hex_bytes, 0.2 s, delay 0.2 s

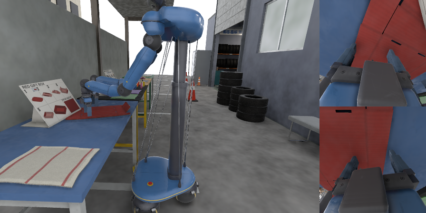R -575 392 1491, -3 100 -6, -54 4 84, 94. L -540 398 1245, -1 100 1, -59 -1 81, 94. Base. Camera 1232, 1 26 97, 100 -3 0

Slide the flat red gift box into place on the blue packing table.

89B83C7FA86A8E59400008AA8038087C27F589600D800800800
